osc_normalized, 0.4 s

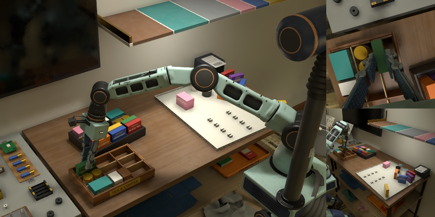R 506 549 86, 0 26 -96, 100 1 1, 22. Base. Camera -628 1072 1163, 66 -50 -56, -59 -81 3

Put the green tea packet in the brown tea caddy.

[0.000, 0.000, 0.000, -0.009, 0.011, 0.000, 0.46, 0.000, 0.000, 0.000]
